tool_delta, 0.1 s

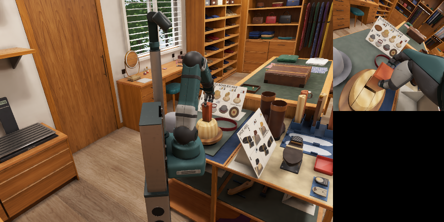R 255 622 1430, -14 98 11, 59 -1 81, 49, tips 15 15 124, 21 79 126, 4 79 125. Base. Camera 1698, -3 42 91, 100 6 0

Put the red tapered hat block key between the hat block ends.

R498500514499500500485t503537489i500475494m500486497 B500500500
